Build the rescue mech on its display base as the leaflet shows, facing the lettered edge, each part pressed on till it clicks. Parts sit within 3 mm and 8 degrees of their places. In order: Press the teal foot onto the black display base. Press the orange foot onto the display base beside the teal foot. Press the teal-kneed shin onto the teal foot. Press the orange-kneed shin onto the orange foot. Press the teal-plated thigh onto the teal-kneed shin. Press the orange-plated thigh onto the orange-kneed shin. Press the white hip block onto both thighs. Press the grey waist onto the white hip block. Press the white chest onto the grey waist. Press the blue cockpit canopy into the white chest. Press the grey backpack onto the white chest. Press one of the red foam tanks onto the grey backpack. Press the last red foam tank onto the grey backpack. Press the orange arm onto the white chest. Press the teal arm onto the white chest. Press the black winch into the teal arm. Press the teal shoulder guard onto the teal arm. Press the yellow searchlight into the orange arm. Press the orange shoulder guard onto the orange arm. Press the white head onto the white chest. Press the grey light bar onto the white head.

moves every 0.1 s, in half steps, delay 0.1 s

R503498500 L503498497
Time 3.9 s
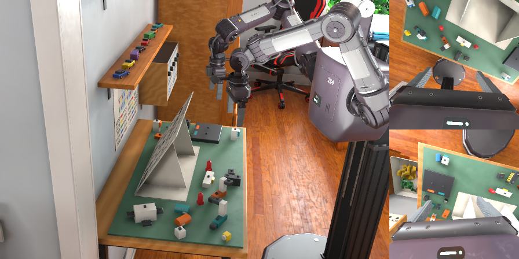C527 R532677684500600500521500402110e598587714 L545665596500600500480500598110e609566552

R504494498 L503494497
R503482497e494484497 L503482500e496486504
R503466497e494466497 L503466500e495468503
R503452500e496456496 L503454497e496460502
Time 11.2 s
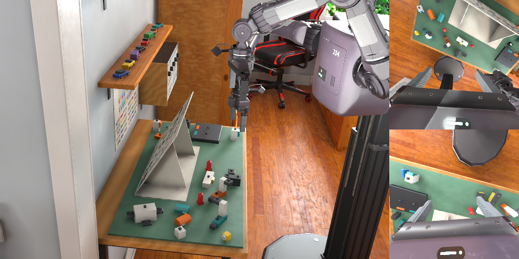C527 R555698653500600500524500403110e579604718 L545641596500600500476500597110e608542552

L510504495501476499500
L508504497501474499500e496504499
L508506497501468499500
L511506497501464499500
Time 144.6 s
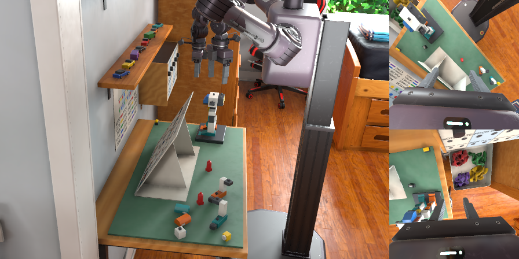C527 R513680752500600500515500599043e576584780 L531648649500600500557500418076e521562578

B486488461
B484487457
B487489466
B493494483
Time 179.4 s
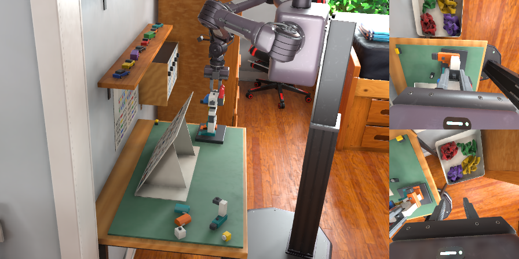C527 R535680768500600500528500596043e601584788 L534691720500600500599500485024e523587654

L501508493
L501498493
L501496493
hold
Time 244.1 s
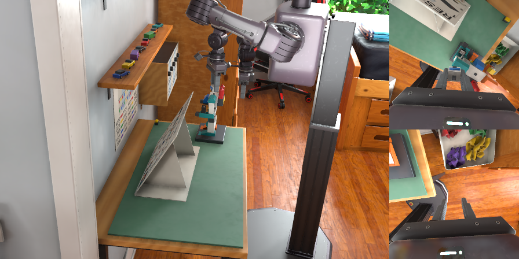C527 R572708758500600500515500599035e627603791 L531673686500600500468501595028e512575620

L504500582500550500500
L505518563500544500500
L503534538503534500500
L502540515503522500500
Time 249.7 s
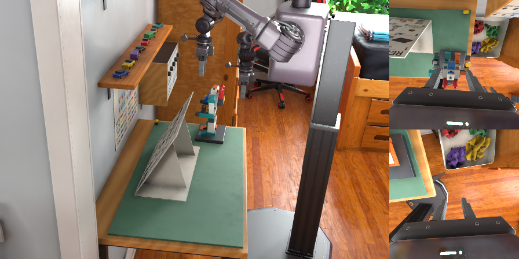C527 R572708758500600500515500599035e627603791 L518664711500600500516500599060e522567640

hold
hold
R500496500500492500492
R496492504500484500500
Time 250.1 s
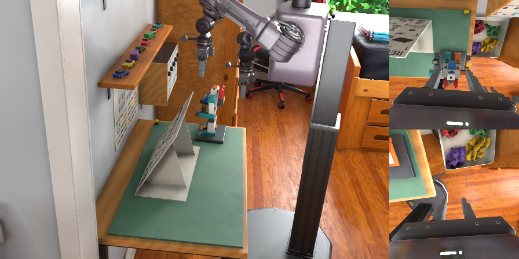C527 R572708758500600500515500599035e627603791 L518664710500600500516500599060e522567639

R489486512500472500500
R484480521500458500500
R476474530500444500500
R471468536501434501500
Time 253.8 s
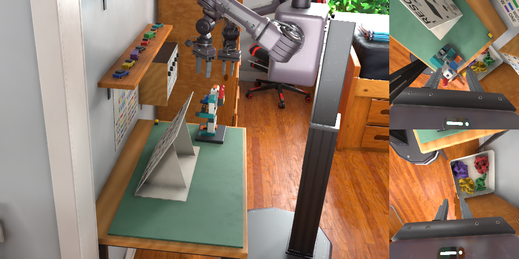C527 R553689781500600500403500524027e622596791 L518663703501600499441501581060e520565633

L503496479499444501500e497500489
L504496477499442501500e495502488
L504496477500440500500e495502488
L504496477500438500500e496500486
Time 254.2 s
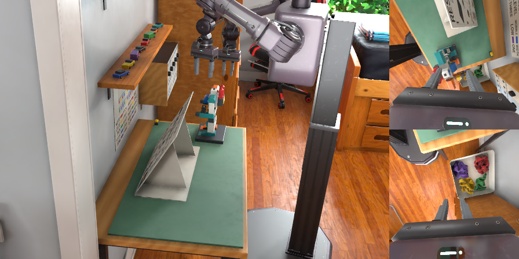C527 R553689781500600500403500524027e622596791 L519662700501600499416502554060e519565630

L504496477499436501500e498498487
L504496477499434501500e495502488
L504496477499434501500e496500486
L506496476500432500500e496500486
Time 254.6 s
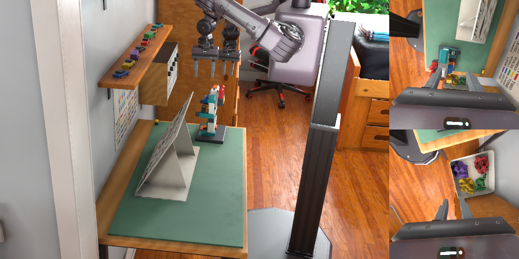C527 R553689781500600500403500524027e622596791 L520662695501600498400501501060e518565626

L507496477500430500500e496500483
L507496477499430501500e496500486
L506496476499430501500e498500485
L506496476499430501500e496500483
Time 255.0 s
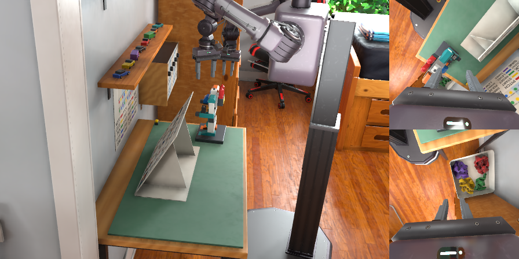C527 R553689781500600500403500524027e622596791 L521661691501600498410501456060e517564621

L506496476499430501500e496502483
L507496477500430500500e499500483
L507496477500430500500e499500483
L506496476499430501500e498500485
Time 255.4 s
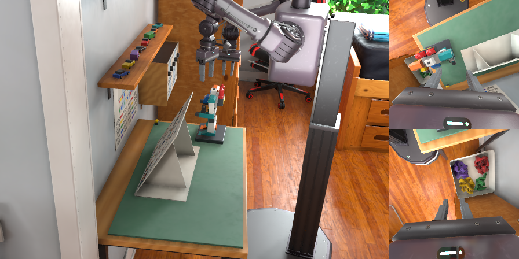C527 R553689781500600500403500524027e622596791 L522660686502600499446500416060e517564617

L507496477499430501500e498502485
L507496477499432501500e498502485
L507496477499434501500e498502485
L509496478500436500500e499502483
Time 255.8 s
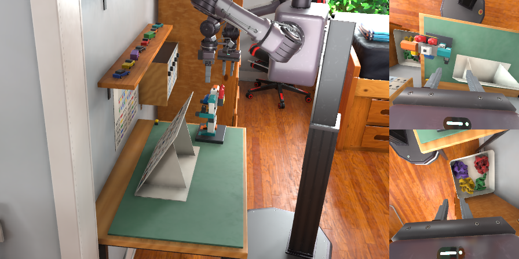C527 R553689781500600500403500524027e622596791 L523660681501600499496499400060e516564612

L507496480500436500500e501502484
L507496480499438501500e499502486
L507498480499440501500e498502487
L506498481500444500500e499502486
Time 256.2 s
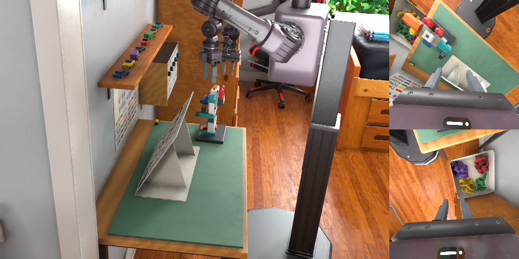C527 R553689781500600500403500524027e622596791 L524659677501600499549498413060e516564608

L506498481500446500500e499502486
L508498483499448501500e499500489
L508496483500450503500e501500490
L506496484501454501500e501502487
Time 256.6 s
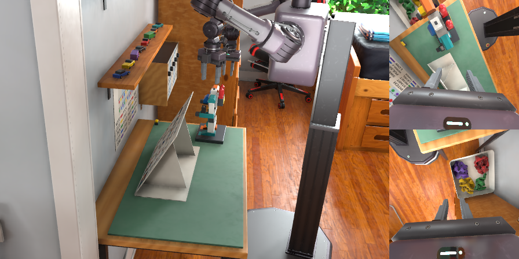C527 R552689781500600500403500524027e622596791 L526659673501600499580499440060e516564604

L505498486500458500500e499502489
L505498486500460500500e500502492
L506498487500462500500e500502492
L505498488500466500500e501502493
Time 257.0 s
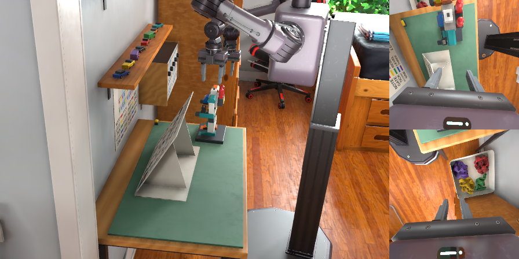C527 R553689781500600500403500524027e622596791 L526658671501600500595499468060e517565601

L505498488500470500500e500502494
L504498490501474501500e500502494
L504500490501478501500
L504500493500482500500
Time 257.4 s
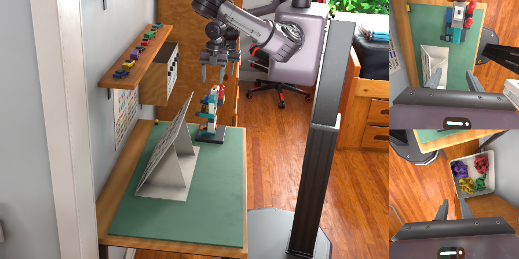C527 R553689781500600500403500524027e622596791 L527658669500600500599500488060e517565599

L504498493500486500500
L503498494500488500500
L504498496500492500500
hold
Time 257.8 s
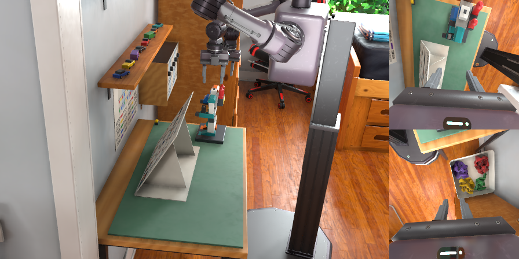C527 R553689781500600500403500524027e622596791 L527658668500600500600500501060e517566598

hold
L500500497
B502502507
B506506522
B510511539
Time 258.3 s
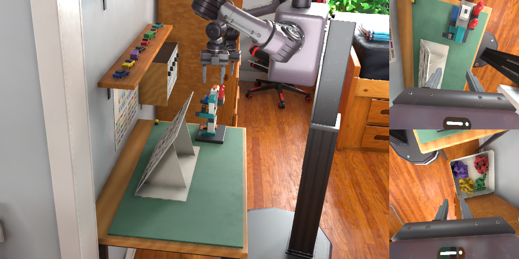C527 R552689781500600500403500523027e620596791 L527658667500600500600500502060e517566597

B513515552
B515517556
B514516551
B510512539
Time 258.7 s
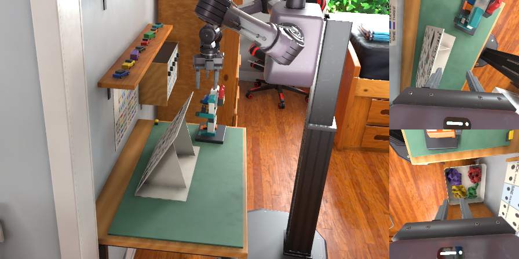C527 R527689765500600500400500509027e594596786 L519658650500600500599500517060e520566579

B505506521
hold
hold
hold
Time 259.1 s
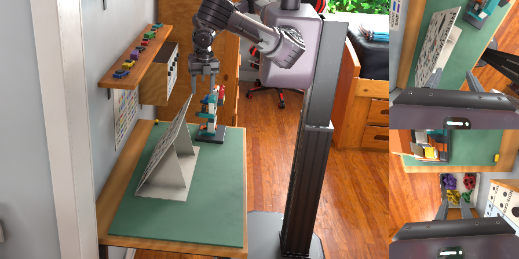C527 R516689756500600501400500501027e581596782 L517658639500600500597500524060e522566570

hold
hold
hold
hold
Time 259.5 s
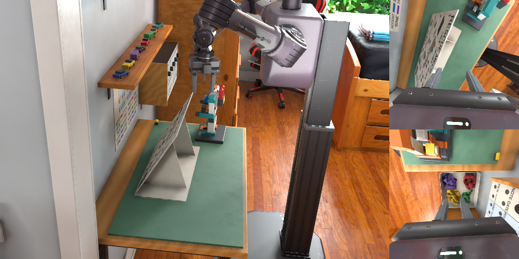C527 R516689757500600500400500502027e581596782 L517658641500600500597500524060e522566570

hold
hold
R501498496
R499498489
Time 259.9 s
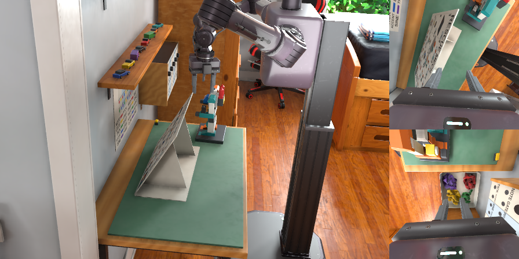C527 R516689757500600500400500502027e581596782 L517658641500600500597500524060e522566570

R496500478
R489510458
R483522439
R470540422
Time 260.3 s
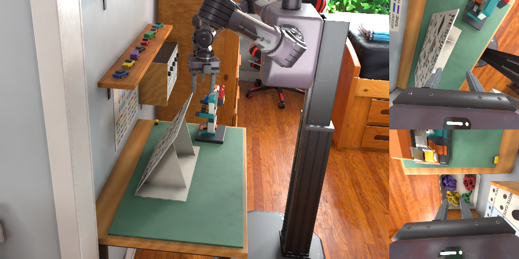C527 R515689753500600500400500502027e577596781 L517658641500600500597500524060e522566570

R461556414
R452574422
R447584436
R441590452e409538437
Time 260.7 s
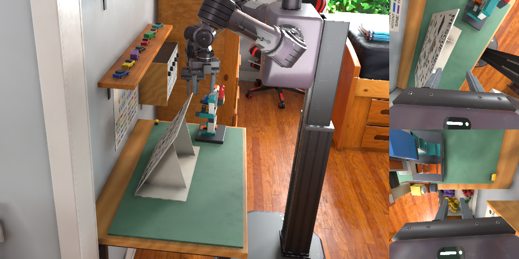C527 R506703735500600500400500502027e558599774 L517658640500600500597500524060e522566570

R432590468
R420582484
R411568495
R405542504
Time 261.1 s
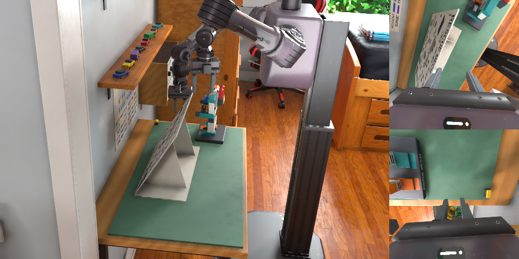C527 R491723727501600500400501502027e541608759 L517658641500600500597500524060e522566570

R407520511
R420508514
R440504513
R465506509
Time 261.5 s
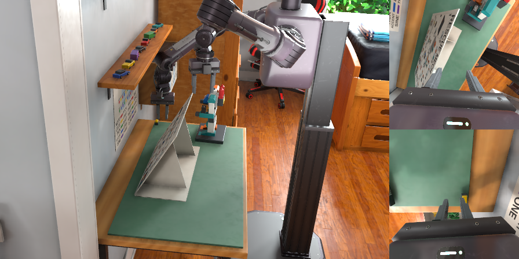C527 R471730729500600500400500502027e531616742 L517658640500600500597500524060e522566570

R485508505
hold
R501500501
hold
